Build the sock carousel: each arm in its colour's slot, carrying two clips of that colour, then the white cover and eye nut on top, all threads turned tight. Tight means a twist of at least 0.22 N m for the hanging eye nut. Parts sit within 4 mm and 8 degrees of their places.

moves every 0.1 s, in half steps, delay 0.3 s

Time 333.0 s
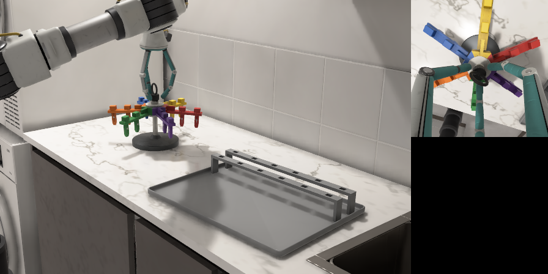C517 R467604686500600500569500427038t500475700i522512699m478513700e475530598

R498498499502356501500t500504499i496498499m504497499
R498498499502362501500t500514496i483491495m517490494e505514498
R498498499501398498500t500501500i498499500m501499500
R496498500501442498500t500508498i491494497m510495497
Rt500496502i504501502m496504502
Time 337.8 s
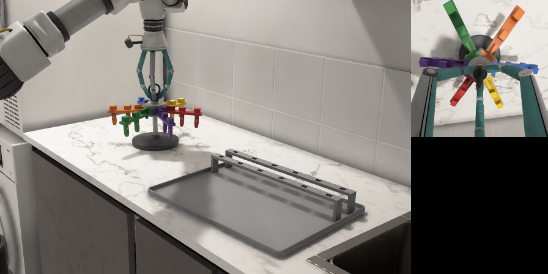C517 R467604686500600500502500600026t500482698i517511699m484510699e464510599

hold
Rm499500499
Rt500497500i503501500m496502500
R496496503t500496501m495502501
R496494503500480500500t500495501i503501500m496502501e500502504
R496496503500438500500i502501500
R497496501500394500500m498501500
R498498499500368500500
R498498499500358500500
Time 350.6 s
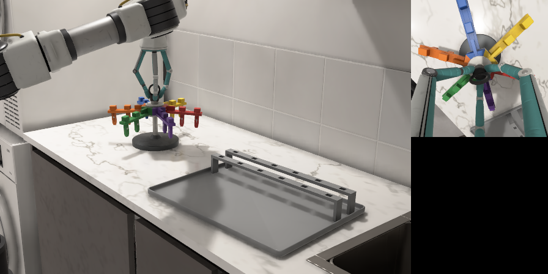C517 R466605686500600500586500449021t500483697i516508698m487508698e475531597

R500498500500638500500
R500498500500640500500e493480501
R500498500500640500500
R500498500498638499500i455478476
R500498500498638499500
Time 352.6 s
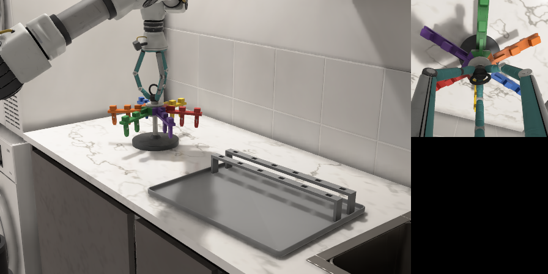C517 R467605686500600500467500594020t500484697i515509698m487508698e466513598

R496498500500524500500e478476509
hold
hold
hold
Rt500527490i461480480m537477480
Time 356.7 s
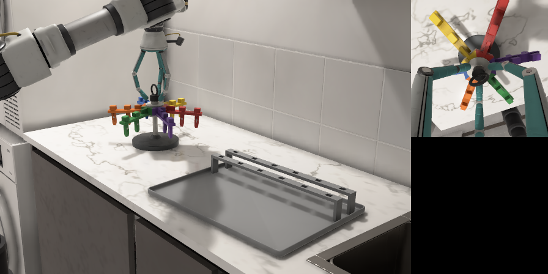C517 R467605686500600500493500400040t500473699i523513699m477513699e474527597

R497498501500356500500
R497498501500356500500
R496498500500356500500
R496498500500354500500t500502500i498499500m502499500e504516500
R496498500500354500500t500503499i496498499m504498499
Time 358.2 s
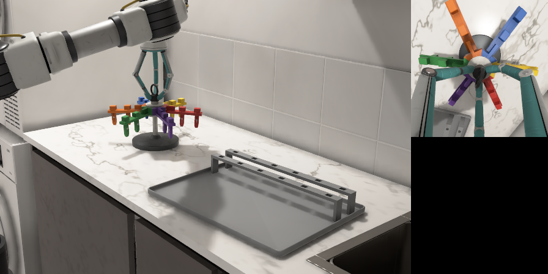C517 R467605686500600500586500552021t500483697i514510698m486507697e476535598

R498496499500508500500m540480478
R498498499500542500500
R497498501500584500500
R497498501500616500500
R496498503500630500500m537478479e496486500
R496498503500634500500i458477476
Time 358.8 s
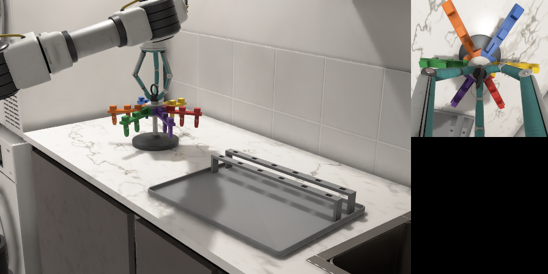C517 R467605686500600500594500535020t500483697i516508698m488509697e476534597

R496498503498634499500
R496500503500636500500
R499500502500636500500
R499500502500636500500e495484502
R499500502500636500500i458477477m537477479
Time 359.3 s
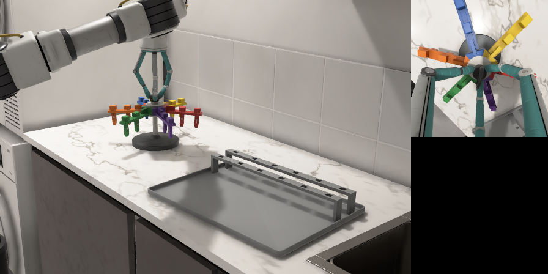C517 R466605686500600500584500446020t500483697i516508697m488508697e475531597

R499500502500636500500
R499500502500636500500
R502502501500636500500
R502502501500636500500e492482503
R500502500500636500500
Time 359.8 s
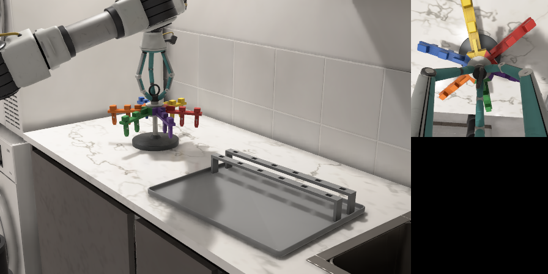C517 R466605686500600500505500400020t500483697i516508697m487508697e474528597

R501502498499636502500
R501502498499636502500
R501502498497636501500e489480504
R501504498498636499500
R499504497498632499500t500529488i458478477m537476479
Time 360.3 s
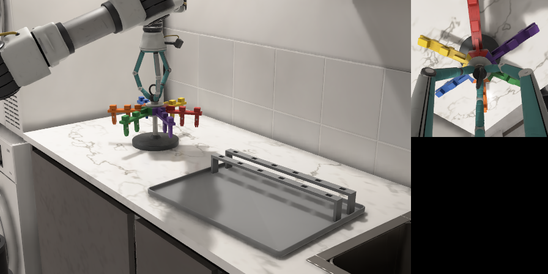C517 R466605686500600501422500438020t500483696i515508697m487508697e472524597

R499504497498614499500
R499504497500590500500
R499504497500572500500
R497502496500564500500
R497502496498564499500
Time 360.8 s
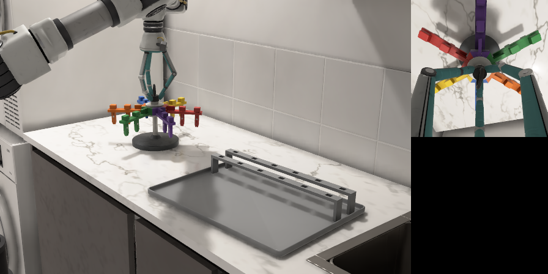C517 R466605687500600500402500519020t500483696i515509697m487508697e470519598

R497502496498562499500
R497502496498562499500
R497502496500562500500i457478476e491488505
R497504496500562500500
R495502496498562499500i456481477m535474479
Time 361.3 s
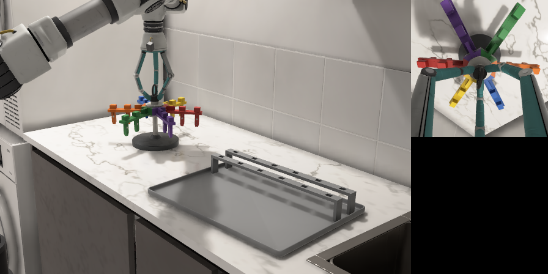C517 R467605687500600500420500559020t500483696i516508697m488509697e469517598

R495502496498562499500
R495502497498560499500t501528489i454483477m533471479
R495502497500544500500
Ri452486476m531469479
Rt501528489i452487476m530467479
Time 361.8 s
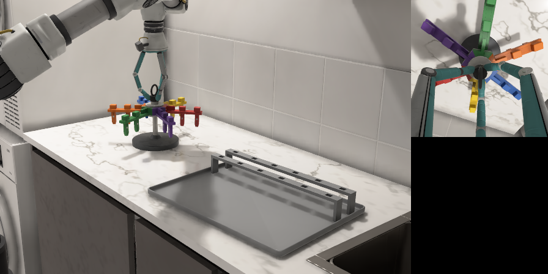C517 R467606686500600500452500588021t500484696i518505697m490512697e467514598

Rt501522492i465486484m526479486
Rt500507497i487496496m508491496
Rt500499500i500500501m499500500
Rt500499500i500501500m499500500
Rt500498500i501501500m498500500
Rt500498500i501501500m499500500
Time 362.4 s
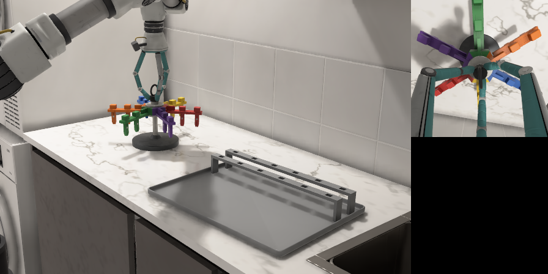C517 R467606686500600501461499592024t500482696i520505698m490513697e466513598

Rt500494500i505504500m493502500
Rt500492502i505506501m488502502
Ri504506501m488501502
Rt500496502i501505501
Rm498499501
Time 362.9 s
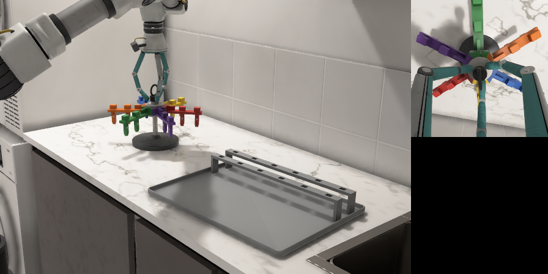C517 R467606686500600500461500592037t500475697i524509698m482516698e466513598

hold
Rm500499500
hold
Rt500499500
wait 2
R496488500t500498500i502502500m498501500
R496476500t500497500i504502500m497502500
R496452500t500496500i504503500m496502500
R496430498
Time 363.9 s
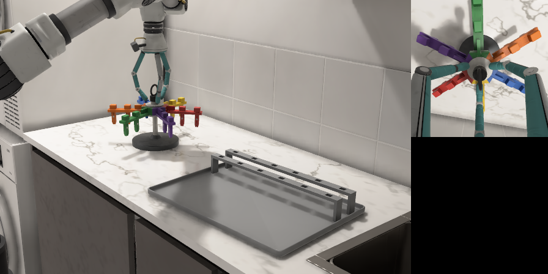C517 R467606686500600500461500592046t500470699i525514699m475515699e466513598

R496406498t500496500i503502500m496502500
R493392492
R484386479
R472392462
R463408444
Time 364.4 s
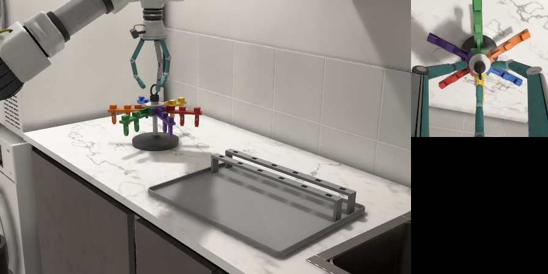C517 R467592686500600501461499592059t500464699i530518699m469518699e464508596

R458430435e489452439
R462454441e493464446
R467472453
R478486472
hold
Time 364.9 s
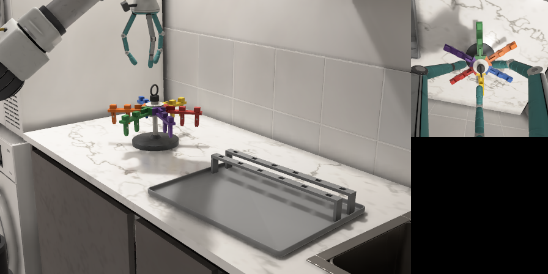C517 R460574675500600501461499592060t500464699i531518699m469518699e461498585

hold
hold
hold
R506502512498490499500t500502500i497498500m503498500
R513508524498480499500t500508499i490494498m510494498
R525522545500470500500t500501500i498499500m502499500
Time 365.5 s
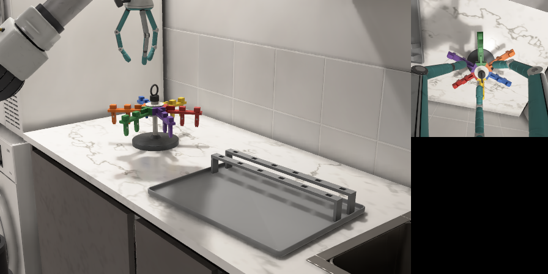C517 R458573672500600500461500592060t500464699i531518699m469518699e461496582

R531536560500464500500t500509499i489494498m511494498
R536560564500462500500t500499501i504502501m497502501
R531582560500464500500t500500501i503501501m498501501
R524602543501470498500
R513610524501480498500i501500500m500500501
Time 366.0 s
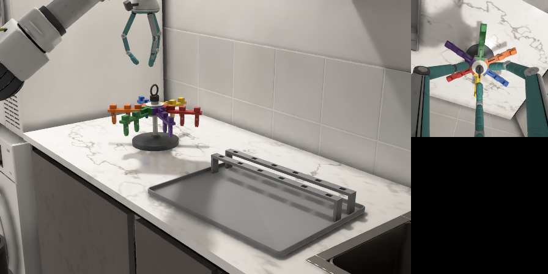C517 R463578680500600500444500583040t500472699i521513698m478513698e462502591

R504602511501488498500t500506499i493496499m507496499
R496586503t500503500i498499500m502499500
R496562500t500506499i494497499m507496498
R496540500t500500501i501501501m499501501
R497520501
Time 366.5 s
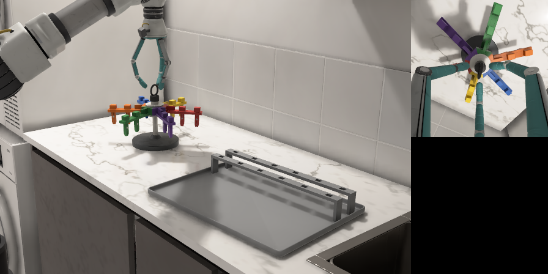C517 R467599686500600499433500574040t500473699i523513699m478513699e466513598

Rt500498500m497502501
hold
hold
hold
hold
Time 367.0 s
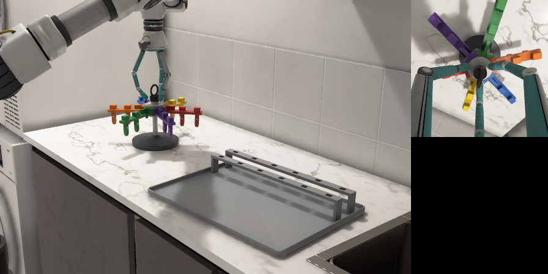C517 R467604686500600500433500574042t500472699i523513700m477514700e468515598

R496500500t500504500i495497500m504497500
R496502500t500507500i493496500m507496500
Rt500510500i495497500m505497500
Rt500504500i495497500m505497500
Rt500504500m504498500
Rt500507498i489494496m511494496
Rt500516494i479488491m521488491
Rt500518493i475486489m524486489
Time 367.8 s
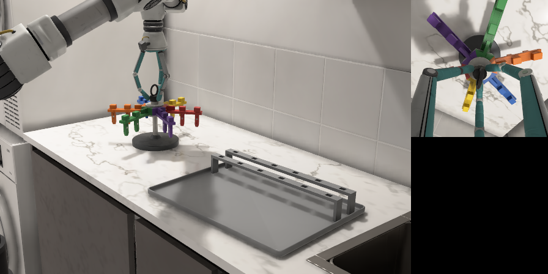C517 R467605686500600500433500574025t500482699i517509700m484509700e468516598

hold
R497498501i475486489m524486489
R497500501t500518494i474485489m525485489
R497504501t500518493i473485488m526485488
R497504501500506500500t500519493i472484488m527485488
R497504501500514500500t500520493i472484487m527484488
R497504501500530500500t500524491i466481484m532481484
R497504501500544500500t500527489i462479481m536479482
R497504501500556500500i462480481m535478482
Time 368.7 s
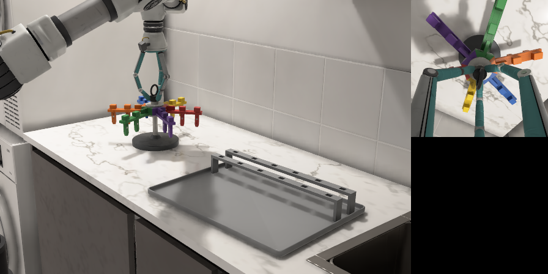C517 R467605686500600500435500576021t500484698i515508699m486509699e468516598

R496504500498560499500i460482480m533477482e489486504
R494502499498562499500i459485480m531475482
R494502499498560499500i457488481m528473483
R492502498500544500500i456490481m526470484
R496502500i456491481m526468483
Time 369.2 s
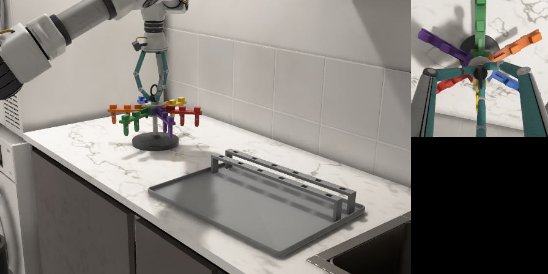C517 R467606686500600500465500594021t500485697i519503699m491513698e466513599

R497502501500510500500i456494481m525465482
Rt500520492i470490487m524478487
Rt500507498i488499497m507490497
Rt500499500i500501500m499500500
Rt500499500i500502500m498500500
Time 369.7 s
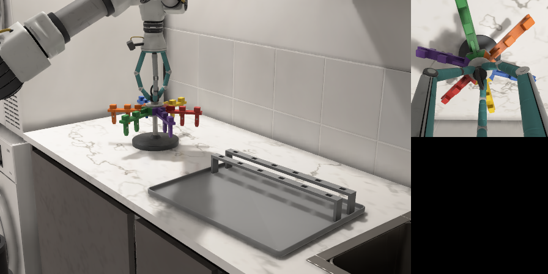C517 R467606686500600500483500599021t500484698i517501698m491515698e465512599

Rt500499500i501502500m498501500
Rt500499500i501502500m498501500
Rt500494500i504506500m493502500
Rt500488501i507511501m488501501
Rt500491501i505510501m489499501
Rt500496501m493498501
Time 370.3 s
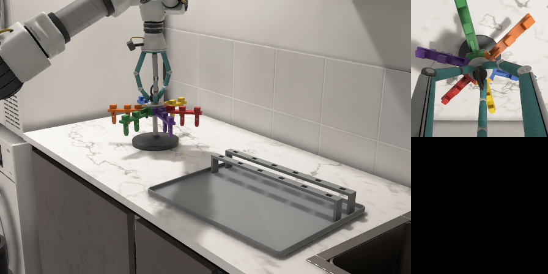C517 R467606686500600500484500599028t500481698i521503698m488517698e465512599

hold
Ri500501500m498499500
hold
hold
R496488500t500498500i502502500m498501500
